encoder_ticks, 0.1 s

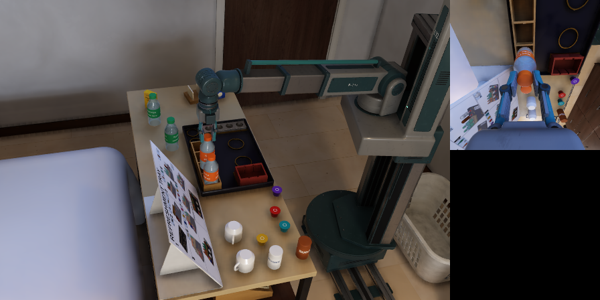R joints -23 100 138 144 0 -100 -81, 725 279 198, 0 0 -100, -97 -24 0, 29. Torso joints 602. Base. Camera 703 1532 1225, -3 -75 -66, -100 0 4
1792,3189,138,144,2047,906,1122,29,602,0,0,2048

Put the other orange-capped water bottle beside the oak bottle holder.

1792,3177,137,143,2047,918,1122,23,602,0,0,2048
